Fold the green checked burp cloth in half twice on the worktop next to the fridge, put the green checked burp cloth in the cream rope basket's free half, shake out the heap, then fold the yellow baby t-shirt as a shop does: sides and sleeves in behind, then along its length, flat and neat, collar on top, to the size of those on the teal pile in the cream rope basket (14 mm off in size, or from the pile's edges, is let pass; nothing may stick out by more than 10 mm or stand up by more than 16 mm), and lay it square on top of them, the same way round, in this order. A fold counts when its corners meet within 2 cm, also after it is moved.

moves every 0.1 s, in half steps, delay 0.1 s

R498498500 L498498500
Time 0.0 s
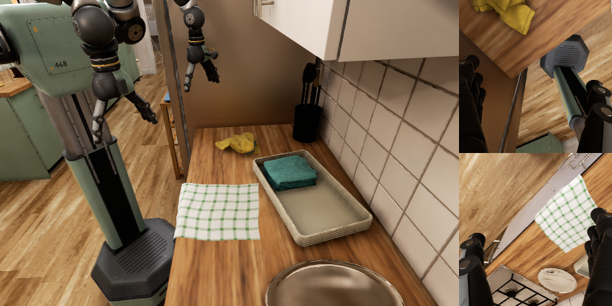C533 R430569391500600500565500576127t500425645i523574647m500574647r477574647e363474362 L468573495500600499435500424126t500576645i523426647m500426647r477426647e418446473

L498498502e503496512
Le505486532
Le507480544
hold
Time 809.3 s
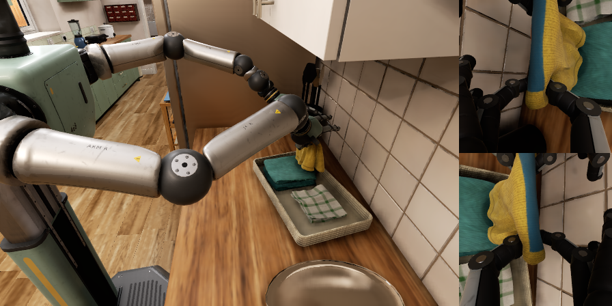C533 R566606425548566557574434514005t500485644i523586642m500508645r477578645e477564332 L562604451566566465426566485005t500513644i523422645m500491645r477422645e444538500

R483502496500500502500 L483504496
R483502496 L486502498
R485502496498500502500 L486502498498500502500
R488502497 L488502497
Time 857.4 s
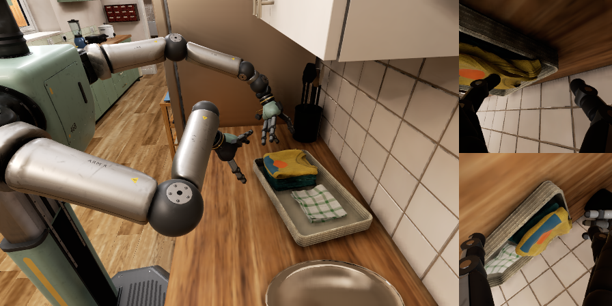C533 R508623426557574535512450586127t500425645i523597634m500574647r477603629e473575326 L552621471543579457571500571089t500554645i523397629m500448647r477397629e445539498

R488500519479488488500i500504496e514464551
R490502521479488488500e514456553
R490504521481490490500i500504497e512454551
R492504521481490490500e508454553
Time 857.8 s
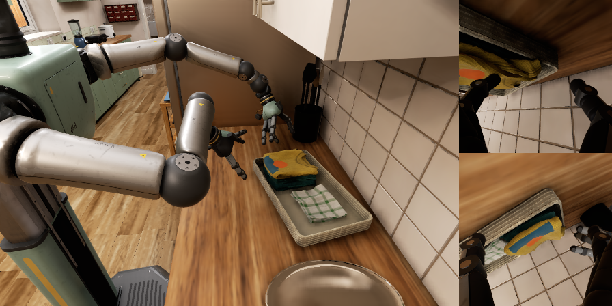C533 R507624431560574529499464593127t500425645i523599632m500574647r477603629e476568337 L552621471543579457571500571089t500554645i523397629m500448647r477397629e445539498

R492506521481490490500e504458554
R492508521481490490500i500501499e502458554
R492510521481490492500e498460555
R492512523481488492500e494462555
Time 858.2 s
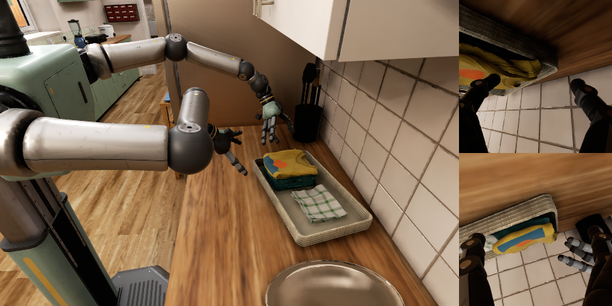C533 R506626436564574523490479597127t500425645i523603629m500574647r477603629e477558349 L552621471543579457571500571089t500554645i523397629m500448647r477397629e445539498

R494512523483490490500e488466558
R496512521485492492500e486470554
R496510517487492493500e490482539
R497508512489492495500
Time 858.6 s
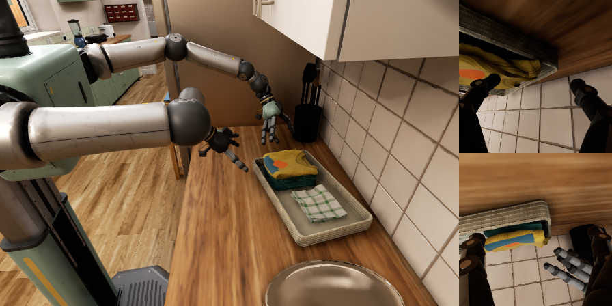C533 R505629441567572518481493598127t500425645i523602629m500574647r477603629e475551361 L552621471543579457571500571089t500554645i523397629m500448647r477397629e445539498

R497506506494496497500
R496502504496498496500
hold
hold
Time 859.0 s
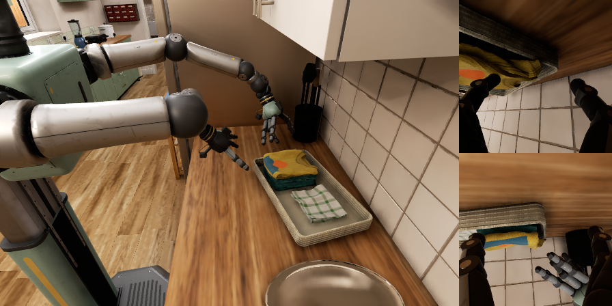C533 R505630444569571516477499597127t500425645i523602629m500574647r477603629e473550366 L552621471543579457571500571089t500554645i523397629m500448647r477397629e445539498

hold
R498498498 L496498500 B500500499
R494498505500498500500 L493498509500498500500 B500500496
R491498513500496500500 L488498519500496500500 B500500493
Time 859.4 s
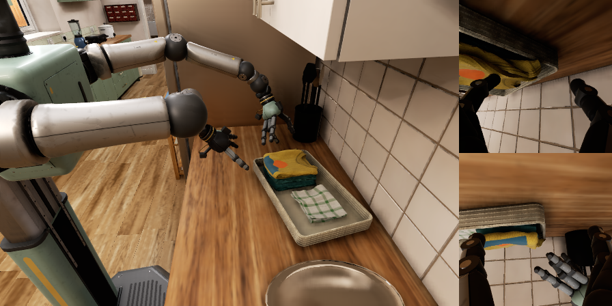C533 R505630444569571516477500597127t500425645i523602629m500574647r477603629e473550366 L552622471543579457571500571089t500554645i523397629m500448647r477397629e445539498

R488498519500496500500 L483496528500496500500 B500500489
R487498526500494500500 L478496535500494500500 B500500485
R483498530500492500500 L476498541500492500500 B500500483
R482498534502492500500 L475498547500492500500 B500500481
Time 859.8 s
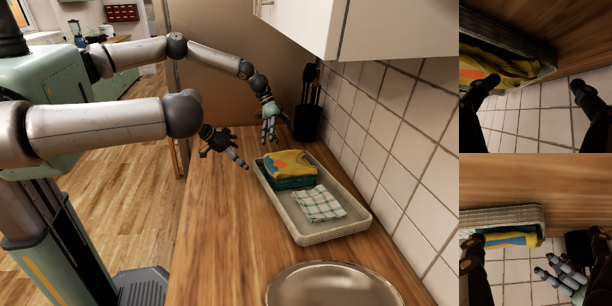C533 R505630444569571516477500597127t500425645i523602629m500574647r477603629e471550366 L552621472543579456571500571089t500554645i523397629m500448647r477397629e445538500

R480498538502492500500 L471498551500492500500 B500500479
R480498538500492500500 L472498553502492500500 B500500478
R482498538500492500500 L471496551502492500500 B500500479
R482498536500490500500 L473496549500492500500 B500500480
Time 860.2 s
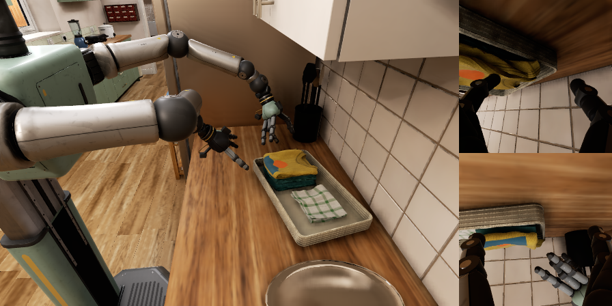C533 R505630444569571516477500597127t500425645i523602629m500574647r477603629e468551364 L552622472544579457571500571089t500554645i523397629m500448647r477397629e446537503

R483498532500492500500e492494523 L475498547500492500500 B500500481
R485496530502494500500 L478498539500494500500 B500500483
R486496524502494500500 L481498532500494500500 B500500486
R488498517 L484496524 B500500490
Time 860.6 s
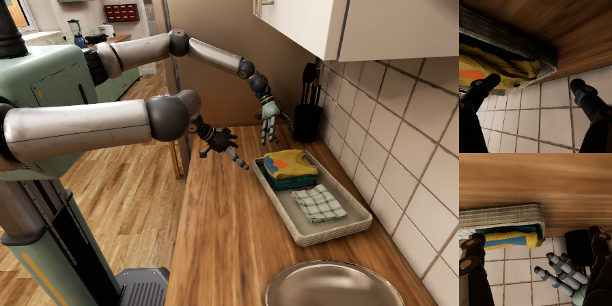C533 R505630444569571516477500597127t500425645i523602629m500574647r477603629e464550364 L552622471544579457571500571089t500554645i523397629m500448647r477397629e447537506

R493500509500498500500 L490496515500498500500 B500500493
R496498502500498500500
hold
hold
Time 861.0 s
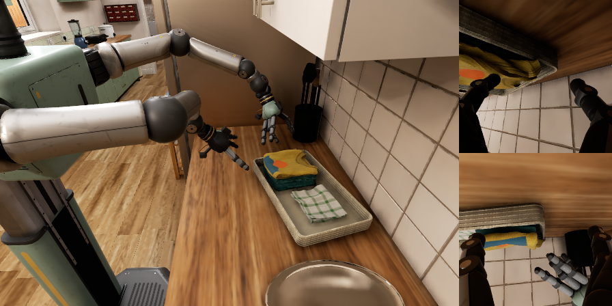C533 R505630444569571517477499597127t500425645i523602629m500574647r477603629e463551363 L552621472543579456571500571089t500554645i523397629m500448647r477397629e447536507

L498496498498498502500t500498500m500501500
L498492498496496502500t500494500m500504500
L498490496494492505500m500507500e504512498
L500488496495488509500t500496500m500504500e507514493
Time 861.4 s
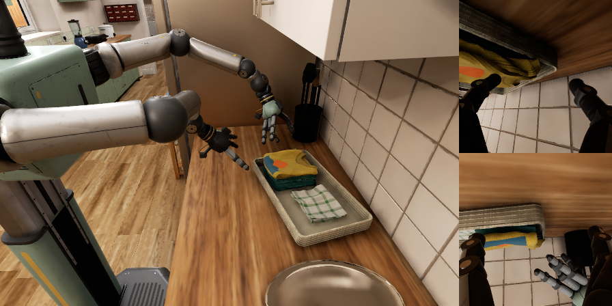C533 R505630444569571517477499597127t500425645i523602629m500574647r477603629e463551363 L552621472543579456569502572084t500552645i523397629m500450647r477397629e447536507

L500486498491484511500m500504500
L502486496489482513500m500504500
L502484496487480513500t500498500
L501486494486478516500t500497500
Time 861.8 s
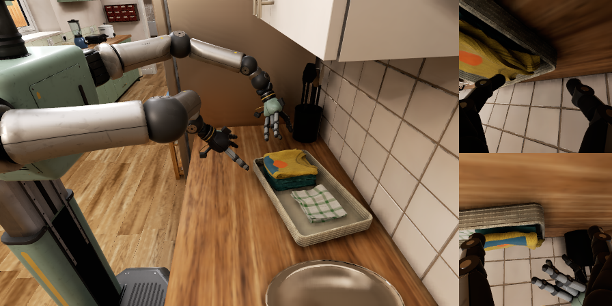C533 R505630444569571517477499597127t500425645i523602629m500574647r477603629e463551363 L553618471542579455559514579077t500550645i523397629m500455647r477397629e447538506

L502486496486478516500t500496500
L501488494488480515500
L503490494488478515500t500500499i500500501m500503500
L503492494486478516500t500497499i500503503m500509499r500502502
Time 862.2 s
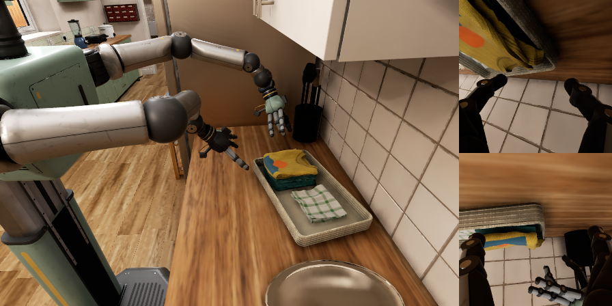C533 R505630444569571517477499597127t500425645i523602629m500574647r477603629e463551363 L554616471540579453543529586072t500546645i523397629m500456647r477397629e449539505

L504492496486480516500t500499500i500500501m500501500r500501500
L501494494488480515500m500498500
L503494494487478513500t500499500r500499499
L501496494487478513500r500496496
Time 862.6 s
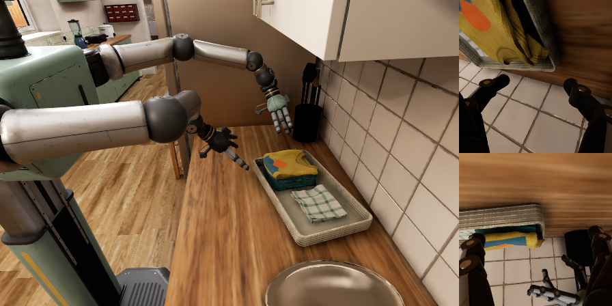C533 R505630444569571517477499597127t500425645i523602629m500574647r477603629e463551363 L555615470538579451525542587069t500545645i523398630m500459647r477401632e451540502

L503496494488478515500i500498498r500496496
L503498494488480515500i500498498r500496496
L503500492487482513500r500497498
L503504494487482513500
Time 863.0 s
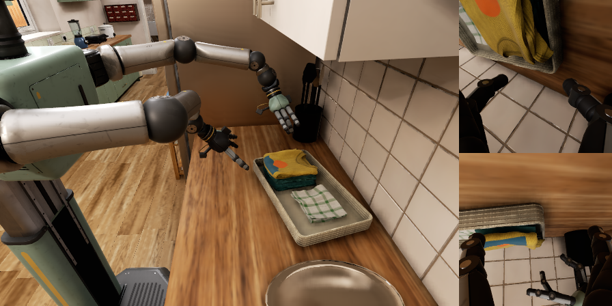C533 R505630444569571517477499597127t500425645i523602629m500574647r477603629e463551363 L556615469537578449506552585069t500544645i523399631m500457647r477400632e452542500

L505504491487482511500r500497497
L505506491489480513500r500499499
L503508492489480513500
L505508489487482513500
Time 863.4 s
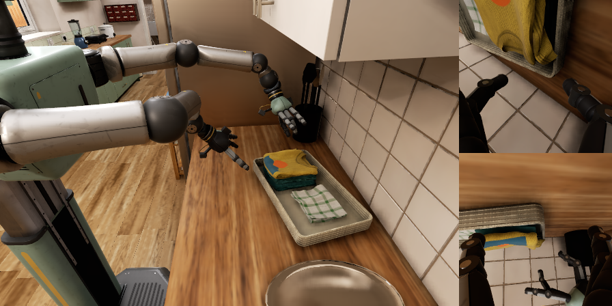C533 R505630444569571517477499597127t500425645i523602629m500574647r477603629e463551363 L558617468536577447488560579069t500544645i523399631m500457647r477397629e455545497

L505510491487482513500
L505512491489482513500
L503512490489482511500
L503514490491484511500e511512475
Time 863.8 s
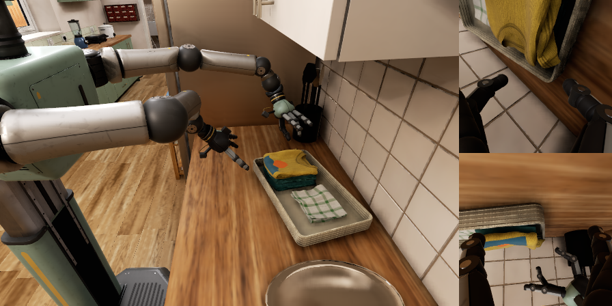C533 R505630444569571517477499597127t500425645i523602629m500574647r477603629e463551363 L560620466536576445472565571069t500544645i523399631m500457647r477398629e457548492

L501512492493486509500e512512477
L501506494493490507500e511512475
L499506494494492505500
L497502494498494502500
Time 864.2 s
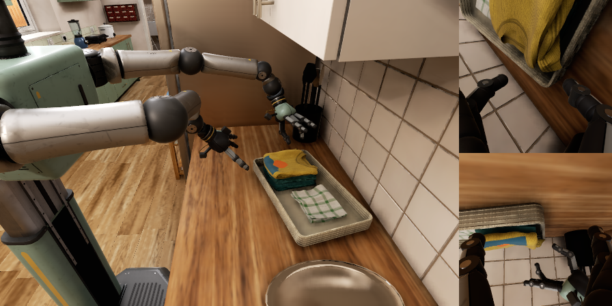C533 R505630444569571517477499597127t500425645i523602629m500574647r477603629e463551363 L562623465536574444461567563069t500544645i523399631m500457647r477398629e459550489

hold
hold
hold
L496498496
hold
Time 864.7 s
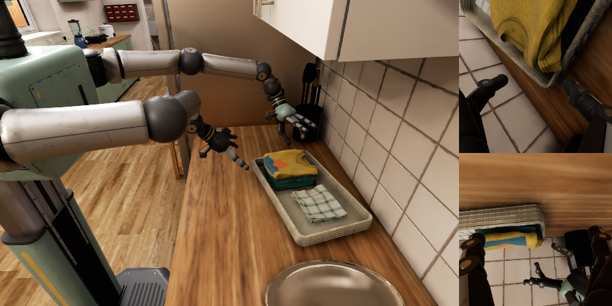C533 R505630444569571517477499597127t500425645i523602629m500574647r477603629e463551363 L562623465537574444459567562069t500544645i523399631m500457647r477398629e459551489

L495498494498502498500
L493496493494502497500
L493494493491500495500
L493492493489500493500
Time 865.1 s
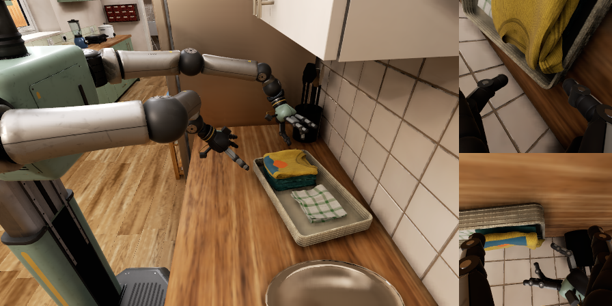C533 R505630444569571517477499597127t500425645i523602629m500574647r477603629e463551363 L562623464537573442461569561069t500544645i523399631m500457647r477398629e459551490

L493492491489502493500
L493496491489502495500
L495496490491502493500
L495494490491502493500
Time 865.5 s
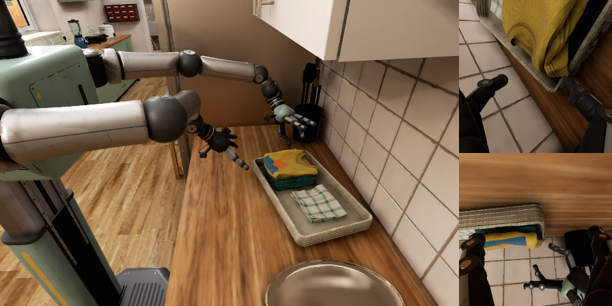C533 R505630444569571517477499597127t500425645i523602629m500574647r477603629e463551363 L561622463539567437464575556069t500544645i523399631m500457647r477398629e456554493

L493494491489502495500
L493492491489502493500
L493494493489500493500
L493496491489500493500
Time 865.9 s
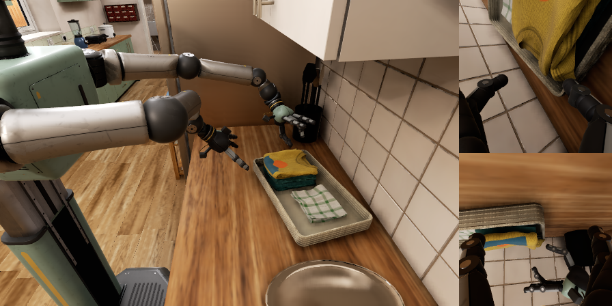C533 R505630444569571517477499597127t500425645i523602629m500574647r477603629e463551363 L561621462542560431469580551069t500544645i523399631m500457647r477398629e454556496

L495496490493502495500
L495498490
L499496488
L497498488
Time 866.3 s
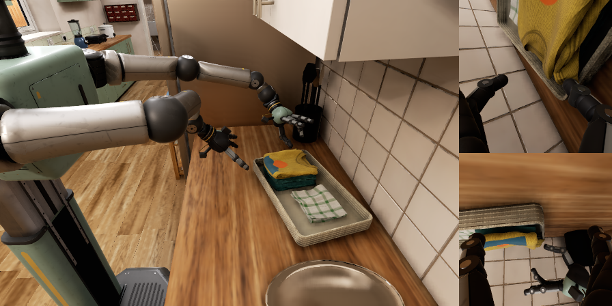C533 R505630444569571517477499597127t500425645i523602629m500574647r477603629e463551363 L561621461543555428472584547069t500544645i523399631m500457647r477398629e453559497

L497500490
L497500492
L497500490
L497500490
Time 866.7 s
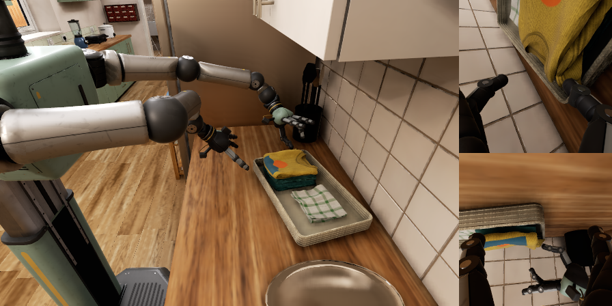C533 R505630444569571517477499597127t500425645i523602629m500574647r477603629e463551363 L561621459543555428472584547069t500544645i523399631m500457647r477398629e454559496

L497498488
L497498490
L497500490
L497500490
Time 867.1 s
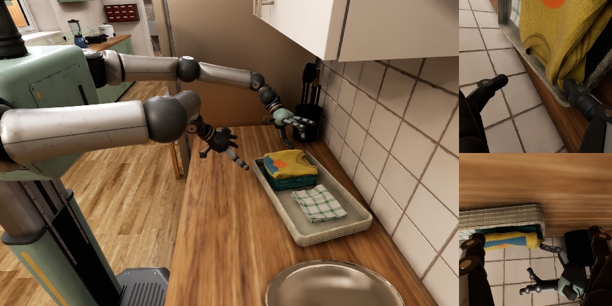C533 R505630444569571517477499597127t500425645i523602629m500574647r477603629e463551363 L562622457543555428472584547069t500544645i523399631m500457647r477398629e454559496

L497500490
L495500490
L495500490
L497498492
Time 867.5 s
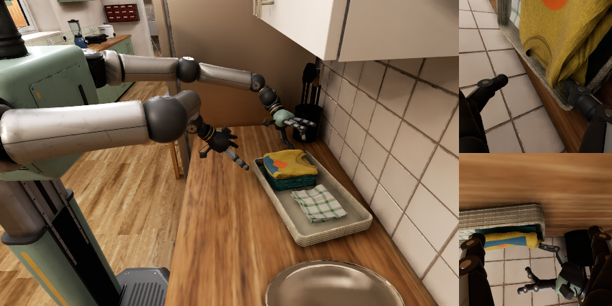C533 R505630444569571517477499597127t500425645i523602629m500574647r477603629e463551363 L562622456543555428472584547069t500544645i523399631m500457647r477398629e454560496

L497498492
hold
hold
hold
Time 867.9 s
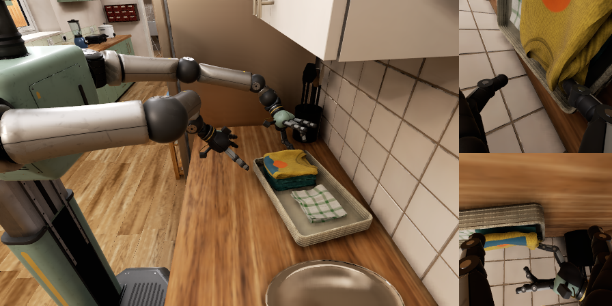C533 R505630444569571517477499597127t500425645i523602629m500574647r477603629e463551363 L562623455543555428472584547069t500544645i523399631m500457647r477398629e454560495

hold
hold
L495496494
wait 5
L496498496498500498500
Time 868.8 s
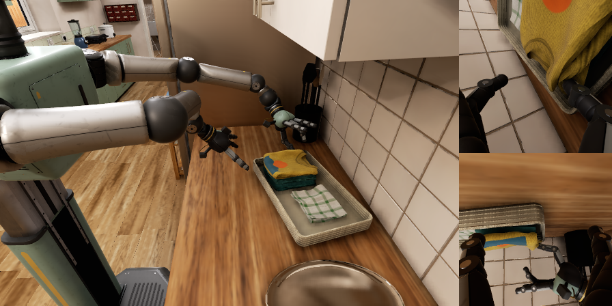C533 R505630444569571517477499597127t500425645i523602629m500574647r477603629e463551363 L562622454543555428472584547069t500544645i523399631m500457647r477398629e454560495

L496500496496500496500
L494500497496502496500
L496500496496502498500
L495500494496502498500
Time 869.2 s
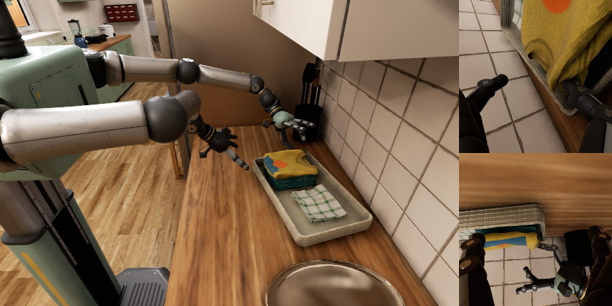C533 R505630444569571517477499597127t500425645i523602629m500574647r477603629e463551363 L562623454543552426474585545069t500544645i523399631m500457647r477398629e453561496

L495500494496502496500
L496500496496502496500
L496500496496502498500
L495498492
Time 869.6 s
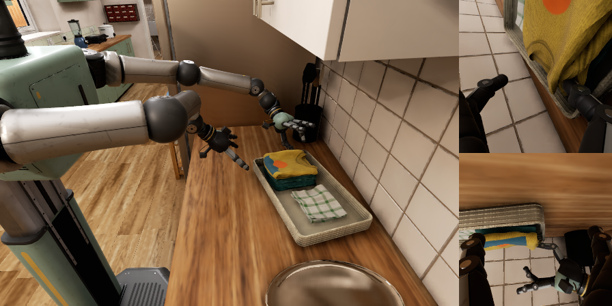C533 R505630444569571517477499597127t500425645i523602629m500574647r477603629e463551363 L562623454543549424476587542069t500544645i523399631m500457647r477398629e454563495

L495498490
L495498490
L497498490t500501500
L497498490
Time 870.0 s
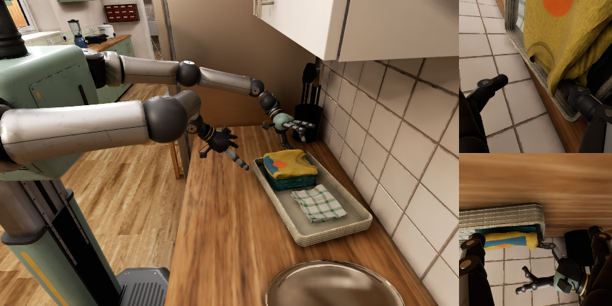C533 R505630444569571517477499597127t500425645i523602629m500574647r477603629e463551363 L562624453543548424476588542069t500544645i523399631m500457647r477398629e454563494

L497498490
L497498490
L495498490
L495498490
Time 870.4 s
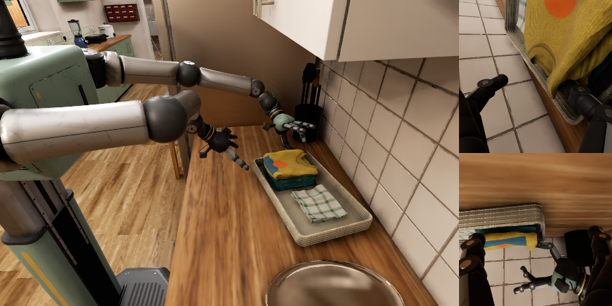C533 R505630444569571517477499597127t500425645i523602629m500574647r477603629e463551363 L562624451543548424476588542069t500544645i523399631m500457647r477398629e454564494

L497498490t500501501
L497498490
L497498490
L497498490
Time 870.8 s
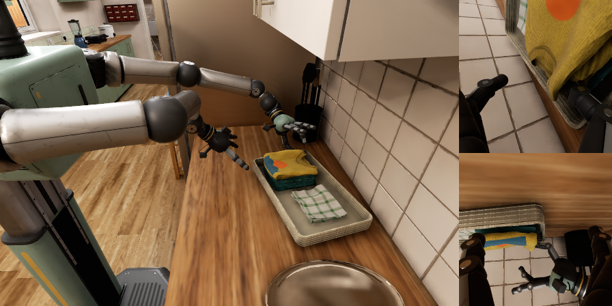C533 R505630444569571517477499597127t500425645i523602629m500574647r477603629e463551363 L562624450543548424476588542069t500544645i523399631m500457647r477398629e454564494

L495498490
hold
L496500496
Lt500502500
Lt500502499
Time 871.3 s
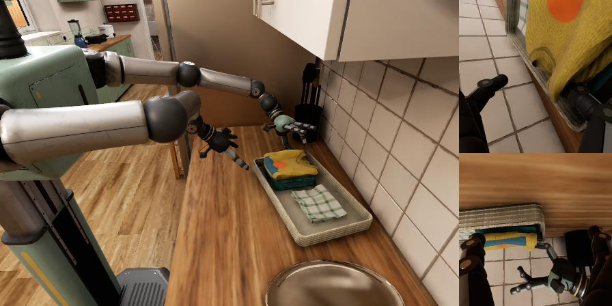C533 R505630444569571517477499597127t500425645i523602629m500574647r477603629e463551363 L562624449543548424476588542069t500544645i523399631m500457647r477398629e454564494

hold
L498496496
L498494496
L498492498
L498492498500500498500
L498494500
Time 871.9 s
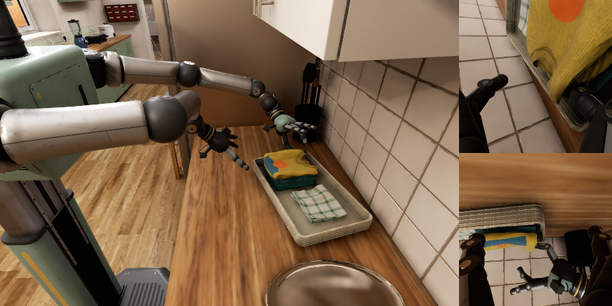C533 R505630444569571517477499597127t500425645i523602629m500574647r477603629e463551363 L562623449543548424476588542070t500545645i523399631m500457647r477398629e454564493

L496494504t500500501
L495494507t500499500
L493496507
L495496507t500499500
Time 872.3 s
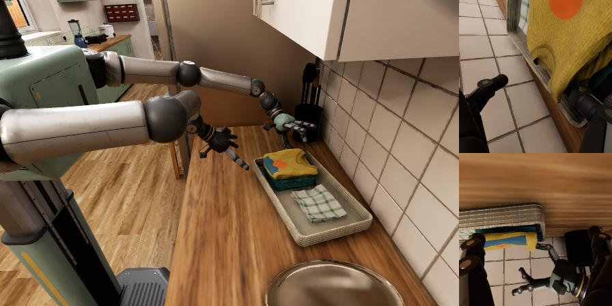C533 R505630444569571517477499597127t500425645i523602629m500574647r477603629e463551363 L562623451543548424477588542070t500545645i523399631m500457647r477398629e454563494

L495496507
L494496505
L494496505
L495496507
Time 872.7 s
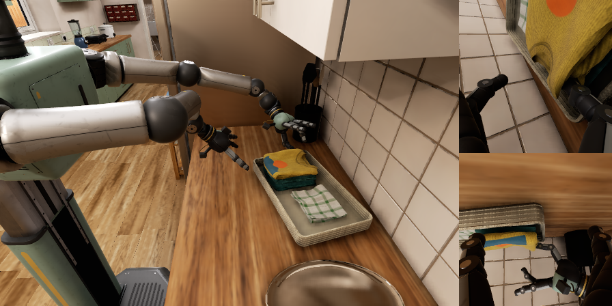C533 R505630444569571517477499597127t500425645i523602629m500574647r477603629e463551363 L562623452543548423477588542070t500545645i523399631m500457647r477398629e454563494

L493496507
L491494509
L491494513
L490494517
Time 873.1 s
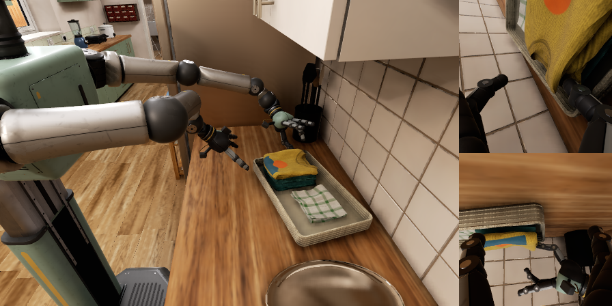C533 R505630444569571517477499597127t500425645i523602629m500574647r477603629e463551363 L561622455543548423477588542069t500545645i523399631m500457647r477398629e453563495

L490494517
L490494517
L490494515
L490494515
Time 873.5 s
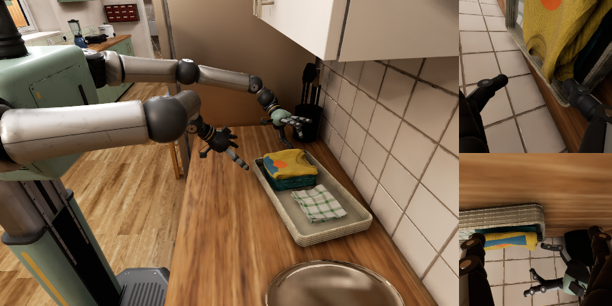C533 R505630444569571517477499597127t500425645i523602629m500574647r477603629e463551363 L560621459543548424477588542069t500545645i523399631m500457647r477398629e453562497

L490494515
L490494517
L492494517
L493496509
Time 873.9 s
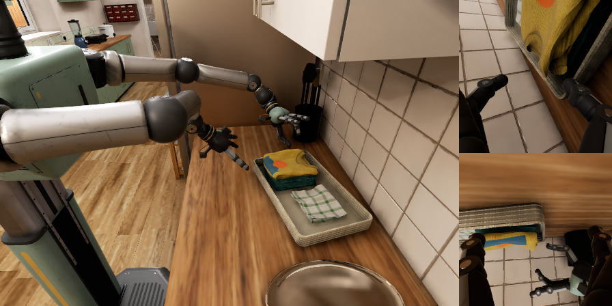C533 R505630444569571517477499597127t500425645i523602629m500574647r477603629e463551363 L559621464543548424477588542069t500545645i523399631m500457647r477398629e452561499

hold
hold
hold
L497498494502500502500t500499500m500501500
L499500490504500502500
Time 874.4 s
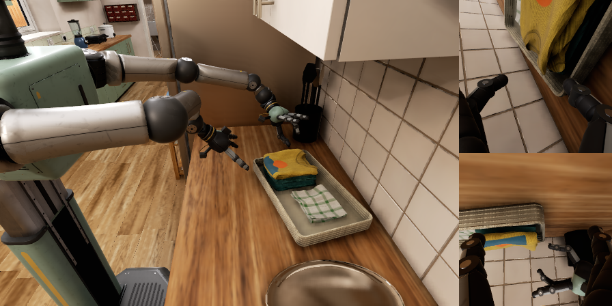C533 R505630444569571517477499597127t500425645i523602629m500574647r477603629e463551363 L559621465543548424477588542069t500545645i523399631m500457647r477398629e451561499

L501500488506500503500i500498498
L501502488506500503500t500498500m500503500
L503502488506500503500t500495500i500500499m500508499r500503502
L501504488506500503500t500498500i500498498m500502500r500500499
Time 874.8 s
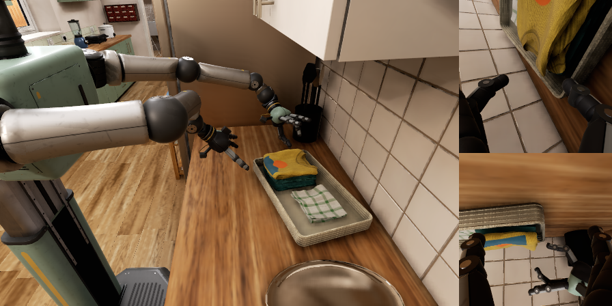C533 R505630444569571517477499597127t500425645i523602629m500574647r477603629e463551363 L560622463542552426475585546067t500544645i523400631m500459647r477398629e453560497

L501502490506500503500i500496496r500499499
L501500490506500503500i500497498
L501500488506500503500t500499500m500499500r500499500
L501502488506500503500i500497497
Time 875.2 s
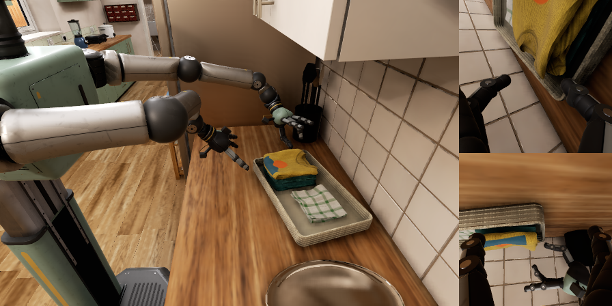C533 R505630444569571517477499597127t500425645i523602629m500574647r477603629e463551363 L561623461540557428473582550063t500542645i523400631m500461647r477397629e456559493

L501504488506500503500i500498498
L501502488506500503500m500501500
L501502490506498503500t500496500i500501501m500507500r500501501
L501502488506500503500t500499500i500499500m500501500r500500499
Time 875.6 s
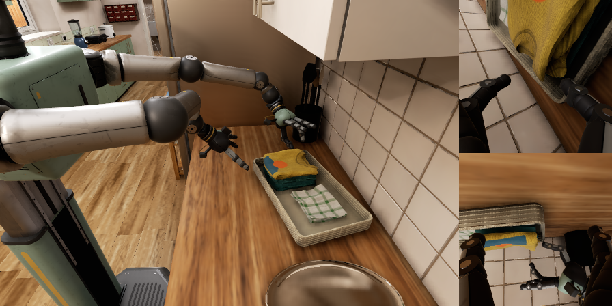C533 R505630444569571517477499597127t500425645i523602629m500574647r477603629e463551363 L562624459539561431470579553062t500541645i523398629m500461647r477398629e458558489

L499502488506500501500
L497500490
L493502491r500496496
L495502490r500496496
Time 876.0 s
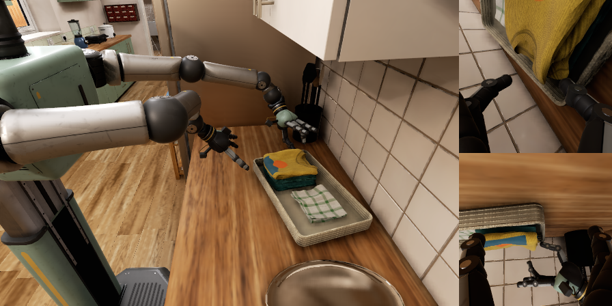C533 R505630444569571517477499597127t500425645i523602629m500574647r477603629e463551363 L563625457538563433469577556060t500540645i523398630m500462647r477401632e459557487

L495502490r500496496
L495502490r500496496
L495500490r500496496
L497498490r500496496
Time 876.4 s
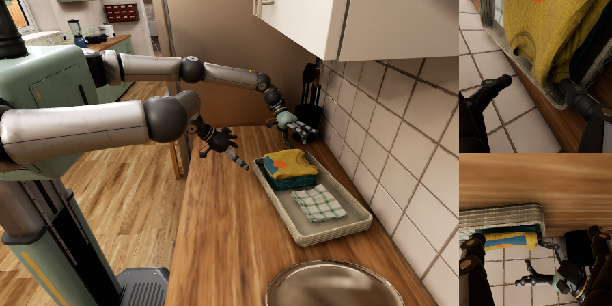C533 R505630444569571517477499597127t500425645i523602629m500574647r477603629e463551363 L563626456538563433469577556060t500540645i523398630m500462647r477401632e459558487

L497496490
L497496490
L497496490
L497496490r500496496
